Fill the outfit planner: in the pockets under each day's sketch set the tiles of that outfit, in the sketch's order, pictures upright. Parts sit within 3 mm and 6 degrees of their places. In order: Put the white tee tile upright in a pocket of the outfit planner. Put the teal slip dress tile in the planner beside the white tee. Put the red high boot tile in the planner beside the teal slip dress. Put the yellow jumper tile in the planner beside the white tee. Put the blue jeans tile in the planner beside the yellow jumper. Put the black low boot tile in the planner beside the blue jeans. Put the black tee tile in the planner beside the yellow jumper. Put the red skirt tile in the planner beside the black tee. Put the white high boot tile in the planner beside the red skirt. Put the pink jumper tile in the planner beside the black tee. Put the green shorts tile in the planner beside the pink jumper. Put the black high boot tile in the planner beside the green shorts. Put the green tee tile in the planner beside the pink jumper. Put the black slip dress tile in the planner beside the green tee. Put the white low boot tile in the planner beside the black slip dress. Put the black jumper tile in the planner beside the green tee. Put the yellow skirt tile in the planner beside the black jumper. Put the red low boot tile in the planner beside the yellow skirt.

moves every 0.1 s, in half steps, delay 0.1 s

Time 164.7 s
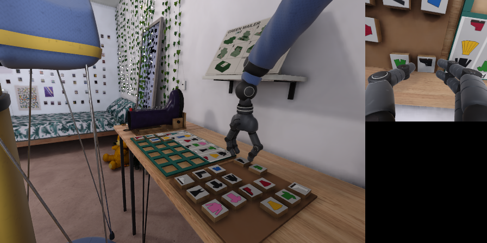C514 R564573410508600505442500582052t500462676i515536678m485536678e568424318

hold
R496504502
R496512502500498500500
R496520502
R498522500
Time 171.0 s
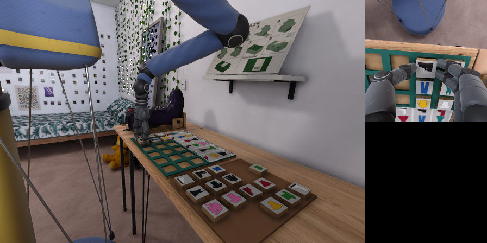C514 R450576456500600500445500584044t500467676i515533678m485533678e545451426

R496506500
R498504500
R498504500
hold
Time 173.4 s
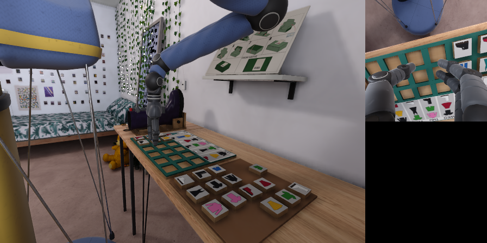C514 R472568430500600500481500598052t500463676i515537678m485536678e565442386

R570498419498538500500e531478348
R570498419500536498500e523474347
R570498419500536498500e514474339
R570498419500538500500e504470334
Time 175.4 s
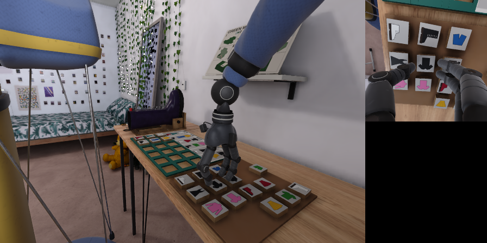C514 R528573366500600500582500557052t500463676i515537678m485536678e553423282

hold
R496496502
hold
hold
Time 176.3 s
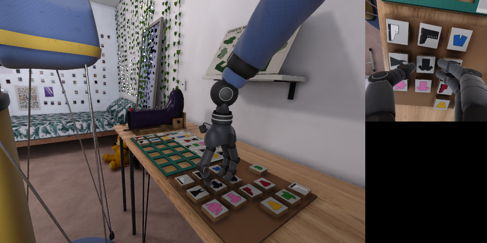C514 R528575367500600499582500557052t500463676i515537678m485536678e554425284

R496518498
R496510500
hold
hold
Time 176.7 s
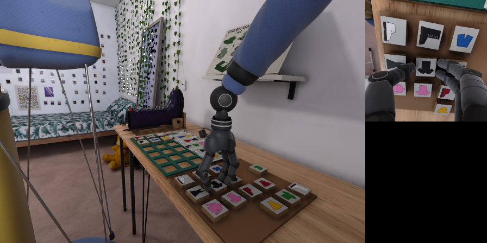C514 R528579367500600499582500557051t500463676i515536678m485535678e554427284

R498500500
Rm500502501
Rt500503501i500496501m500497501
Rt500504500i500496500m500496500
Rt500505500i500495500m500495500
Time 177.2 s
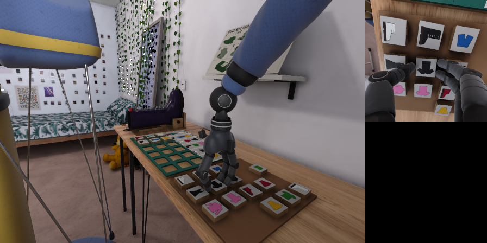C514 R528579367500600499582500557049t500464677i515535678m485534678e554427284

Ri500497499m500497499
Rt500512497i500491498m500491498
Rt500520494i500485496m500485496
R498496500t500522493i500483496m500483496
R498486500t500522493i500482495m500482495
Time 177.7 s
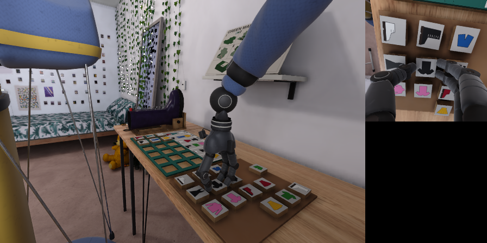C514 R528579367500600499582500557045t500466676i515533678m485533678e554427284

R496472504500498500500
R489456519500490500500
R482446537500478500500
R471456563500468500500
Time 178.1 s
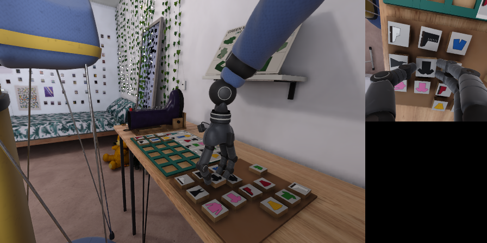C514 R526571371500600500577500564044t500466676i515533678m485532678e554425285

R460476586500464500500e544510590
R457488598498462500500
R457494600498462500500
R455496598500462500500
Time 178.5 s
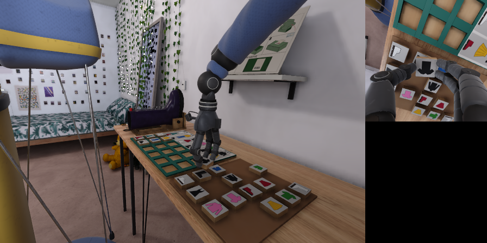C514 R518568391500600499556501583044t500466676i515533678m485532678e564429309

R454496596500462500500e530520623
R454496596500462500500e524516629
R455498598500460500500e518516627
R455498598500460500500e510516624
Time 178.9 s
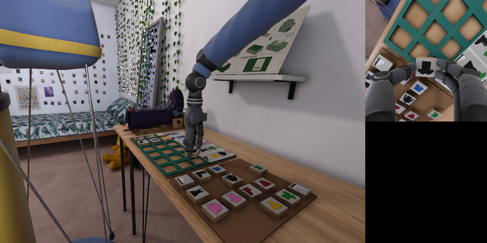C514 R509568412500600499529501596044t500466676i515533678m485532678e570433338

R454496596500462500500e504514618
R454496596500462500500e498512618
R452498596500462500500e493510616
R454498596502462500500e487506611
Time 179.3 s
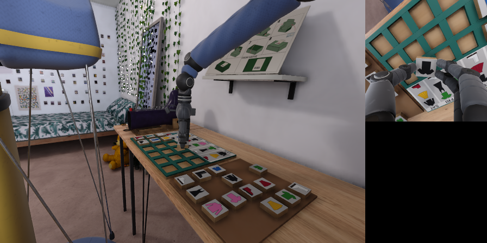C514 R500568434500600499500501600044t500466676i515533678m485532678e570436367

R454498596502462500500
R458500590500462500500
R462504582500462500500
R469512564502460500500
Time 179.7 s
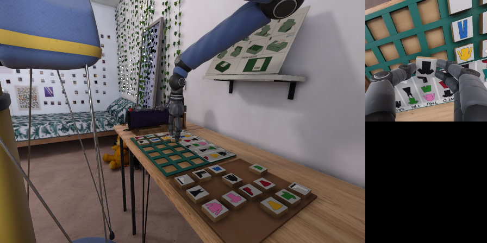C514 R491569454500600499471501596044t500466676i515533678m485532678e565438390

R478520541502462500500e484510543
R489522521502468500500e489506525
R494518506500474500500
R498510500500484500500
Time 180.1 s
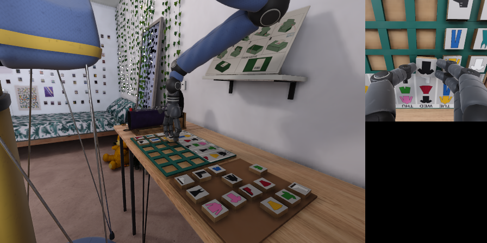C514 R489573460500600499448501585044t500466676i515533678m485532678e562439398

hold
hold
hold
R498502500
R498506498
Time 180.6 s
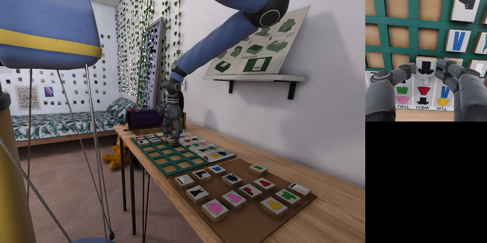C514 R489574460500600499446500584044t500466676i515533678m485532678e562440398

R498508498
R498508500
R498508500
R498506500
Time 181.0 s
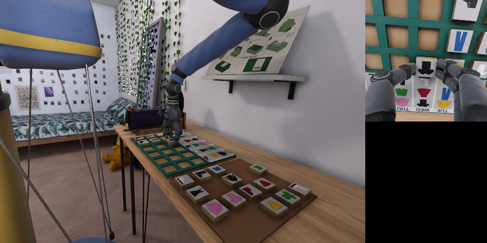C514 R488576459500600499446500584044t500466676i515533678m485532678e562441398

R498506500
R498504500
hold
hold
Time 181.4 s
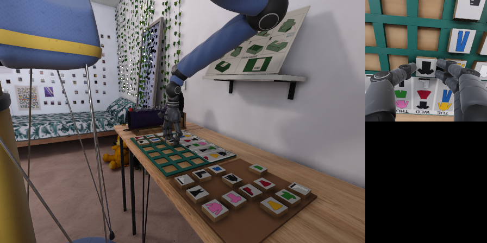C514 R489578459500600499446500584044t500466676i515533678m485532678e562442397

Rt500511497i500491498m500491498
Rt500501500i500499500m500499500
Rt500499500i500501500m500502500
Rt500498500i500503500m500503500
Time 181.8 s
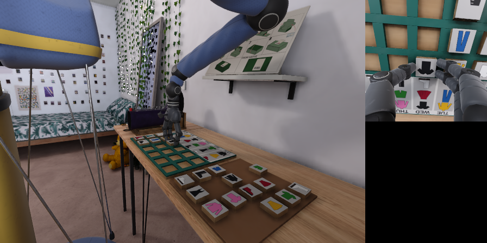C514 R489578459500600500446500584047t500464677i515534678m485534678e562442397

hold
hold
R498492500
R498478500m500501500
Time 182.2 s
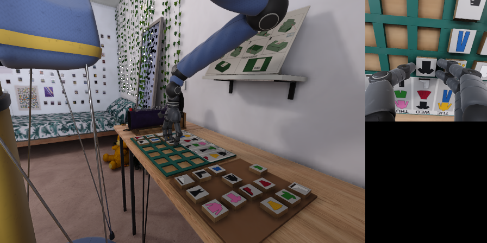C514 R489577459500600500446500584050t500463676i515536678m485535678e562442397

R508464492500496498500m500501500
R523454473500490498500t500499500
R542458452500482500500e531458430
R559474431500470500500e534458406
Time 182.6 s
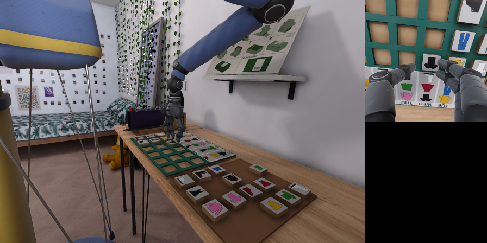C514 R494569453500600500440500580051t500462676i515536678m485536678e566435389

R568488421500464500500e531464390
R572494419500462500500e526470381
R572498419498464500500e521472383
R572498419498464500500e514472381
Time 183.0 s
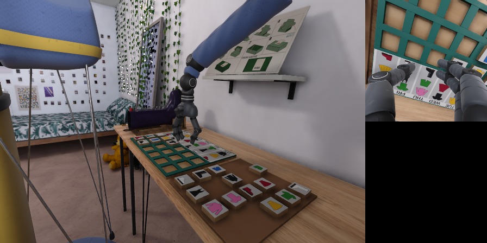C514 R510568436500600500420500560052t500462676i515536678m485536678e571428365

R574496420498462500500e508472381
R572496419500462500500e501472384
R572498419500462498500e497474386
R572498419500464498500e490482380
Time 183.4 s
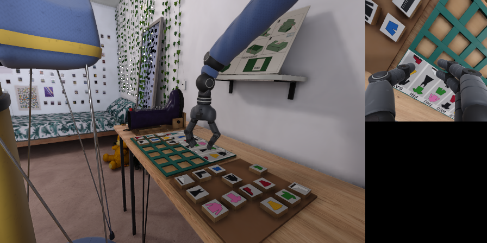C514 R526568418500600500406500535052t500462676i515536678m485536678e572421340

R570498419500464498500e480500375
R572498419500462500500e474502375
R572498417498462500500e475490391
R574496420500464498500e471486403
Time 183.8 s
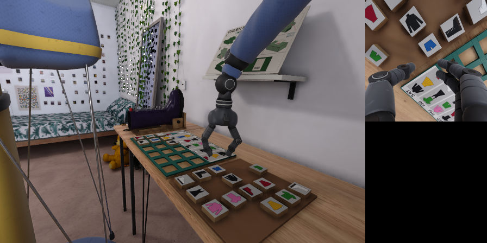C514 R542568399499600500400499508052t500462676i515536678m485536678e567420314

R572496421500464498500e465498398
R572498419500462498500e461504402
R568500421500462498500e466494418
R567498427500464498500
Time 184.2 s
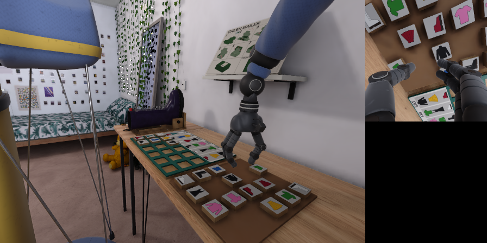C514 R558568382499600500402499479052t500462676i515536678m485536678e560418294

R559504437498464498500
R546510448498462498500
R528516467500468498500
R509518486500476500500
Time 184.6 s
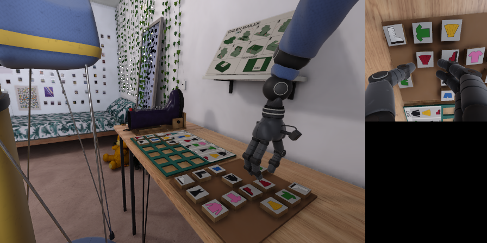C514 R569571370500600500411500454052t500462676i515536678m485536678e556417286

R500514498500486500500
hold
hold
hold
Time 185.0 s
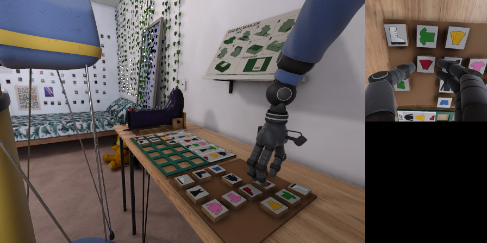C514 R569573370499600500414499449052t500462676i515536678m485536678e556418287

R496504502
R498512502500500498500
R498520502
R498522502
R496518500
